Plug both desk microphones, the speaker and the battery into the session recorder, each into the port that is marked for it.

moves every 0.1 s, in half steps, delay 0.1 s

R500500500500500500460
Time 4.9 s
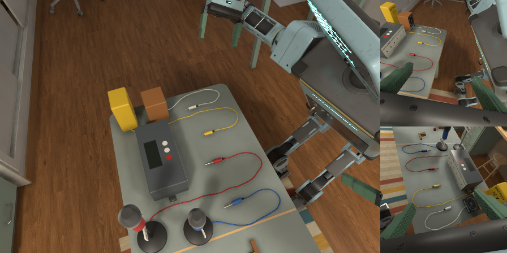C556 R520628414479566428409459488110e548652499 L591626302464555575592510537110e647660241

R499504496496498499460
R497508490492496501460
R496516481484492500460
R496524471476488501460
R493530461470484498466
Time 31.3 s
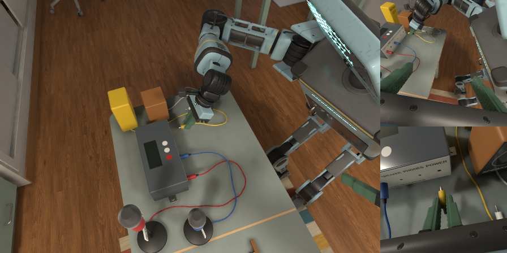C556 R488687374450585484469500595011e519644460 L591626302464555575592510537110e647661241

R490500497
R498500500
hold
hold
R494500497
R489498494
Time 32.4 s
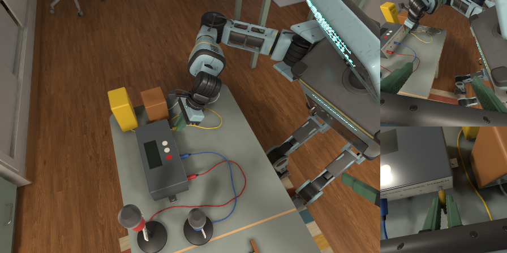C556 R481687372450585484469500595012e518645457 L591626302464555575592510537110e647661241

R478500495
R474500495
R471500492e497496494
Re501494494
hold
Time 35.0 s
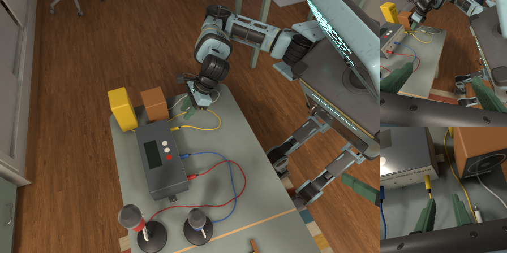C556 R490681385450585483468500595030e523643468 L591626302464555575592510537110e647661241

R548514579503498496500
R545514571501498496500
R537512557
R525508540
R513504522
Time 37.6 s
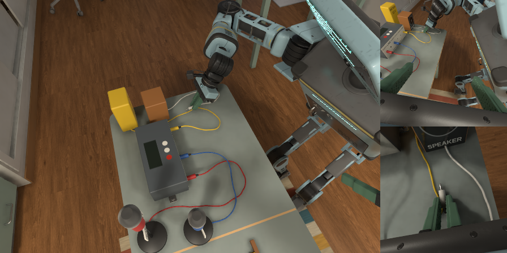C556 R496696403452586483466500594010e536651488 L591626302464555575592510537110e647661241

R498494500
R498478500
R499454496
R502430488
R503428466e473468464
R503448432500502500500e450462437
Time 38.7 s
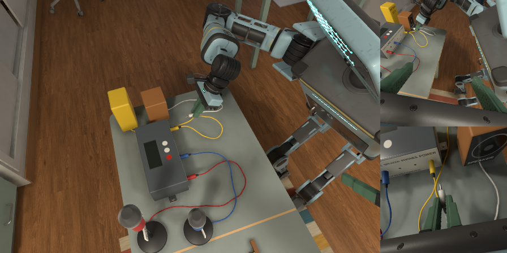C556 R498680379452586484468500595010e521641464 L591626302464555575592510537110e647660241

R498508409e474492410
R490518426e482502427
R481526447e488510452
R474528468e494512473
R474528484498500500500
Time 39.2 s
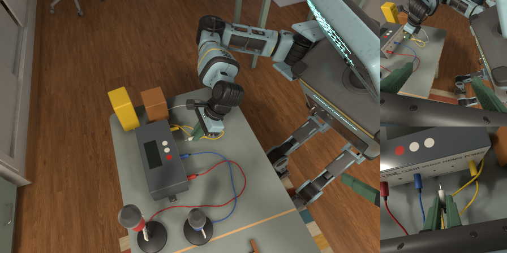C556 R496683357451586485470499595011e515639442 L591626302464555575592510537110e647660241

R483520494
R492508497
hold
R500500500
hold
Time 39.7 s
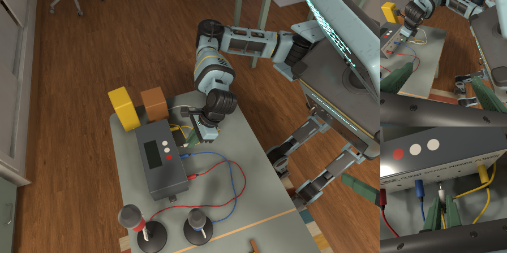C556 R493687355451586485470500595011e514641440 L591626302464555575592510537110e647661241

R496500499
R488498496
R485498494
R483500494
R482500496
R482500496
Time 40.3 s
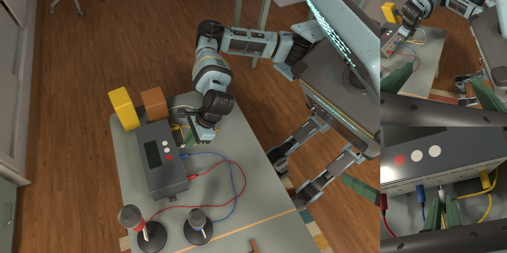C556 R489687354452586485470500595011e514642439 L591626302464555575592510537110e647661241

R481500493
R479502493
R479502493
R475502493
R477502493
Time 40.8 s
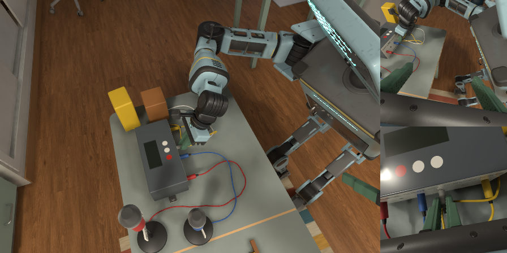C556 R486687353452587485470500595011e514642438 L591626302464555575592510537110e647661241

hold
R478500495497500506500
hold
hold
R484500496
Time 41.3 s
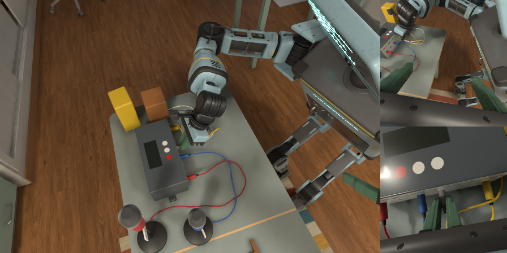C556 R486687353454587485469500595011e514642437 L592626302464555575592510537110e647661241

R492500497
R498500500
R502500500
R504500501
hold
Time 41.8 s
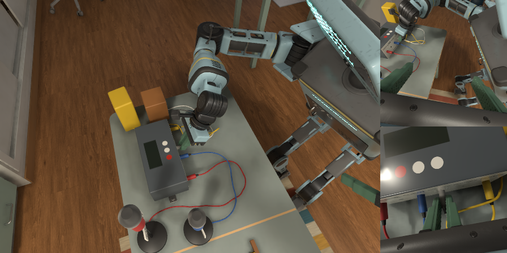C556 R486687353451586484469500595011e514642438 L591626302464555575592510537110e647661241

hold
R504498501500500500519
hold
hold
hold
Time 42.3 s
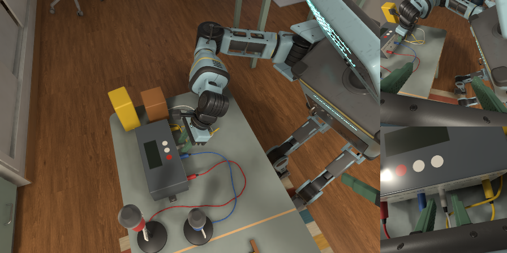C556 R487687353451586484469500595030e514642438 L591626302464555575592510537110e647661241

R500494500
R504482503
R510466503e504480503
R516454504e506470503
R516454504
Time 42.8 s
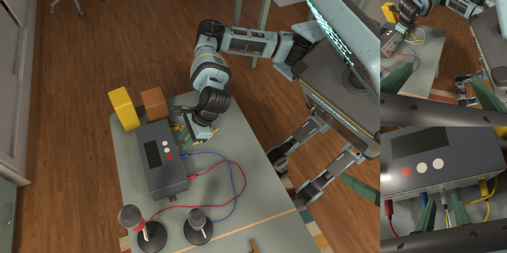C556 R488681353451586484469500595030e515639439 L591626302464555575592510537110e647661241

R512462504
R506480503
R502490500
hold
hold
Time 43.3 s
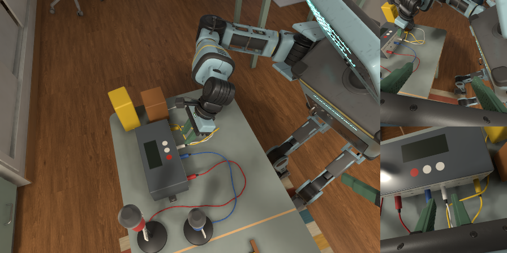C556 R490675354451586484469500595030e515636439 L591626302464555575592510537110e647661241

hold
R510496503
R523488507
R541476512
R556470516
R566464521
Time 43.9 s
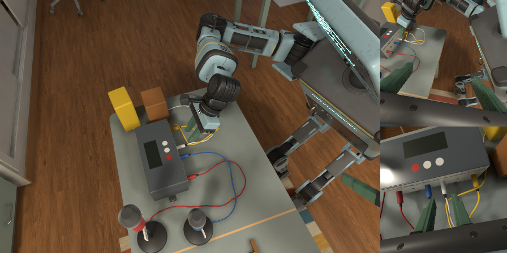C556 R495673355451586484469500595030e516635440 L591626302464555575592510537110e647661241

R572460522
R568462519e509472509
R560468518e510472503
R545476512e508476501
R527486508
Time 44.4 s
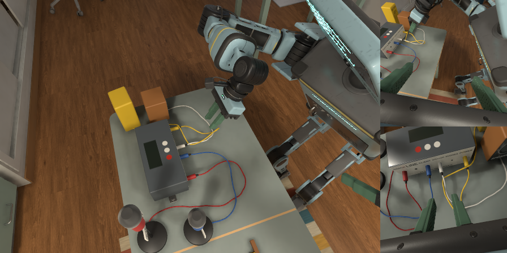C556 R512663361451586484469500595030e518628443 L591626302464555575592510537110e647661241

R514494504
hold
hold
hold
hold
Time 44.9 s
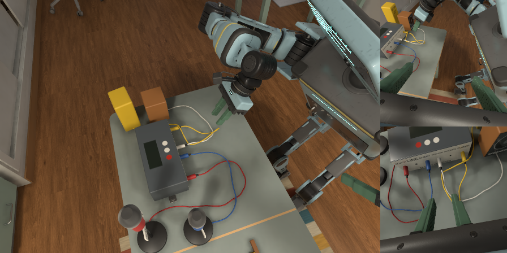C556 R516661362451586484469500595030e518626443 L591626302464555575592510537110e647661241

hold
hold
hold
hold
hold
